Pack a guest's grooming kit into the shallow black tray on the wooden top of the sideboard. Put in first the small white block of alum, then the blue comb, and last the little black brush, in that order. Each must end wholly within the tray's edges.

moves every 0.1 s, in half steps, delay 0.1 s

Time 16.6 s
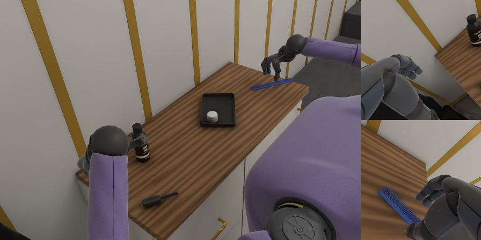C538 R582691561499600503462497593045t517510605i526571607m507571607e660654505 L443650390501600499575499434082t517511604i526408607m507408607e470637306

R522504515500510500500
R522506515500508500500
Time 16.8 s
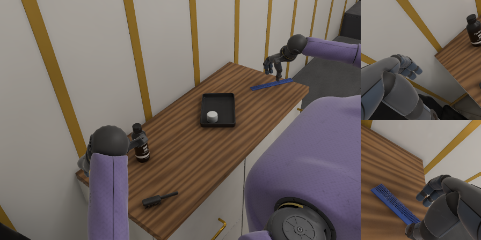C538 R584692563499600503466497594046t517510605i526571607m507571607e660654505 L443650390501600499575499434082t517511604i526408607m507408607e470637306

R519510512500508500500
R513516510500508500500
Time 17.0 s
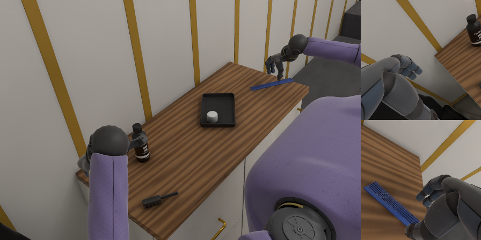C538 R586693565499600502469498595046t517510605i526571607m507571607e661654504 L443650390501600499575499434082t517511604i526408607m507408607e470637306

R507516504500506500500
R503508500
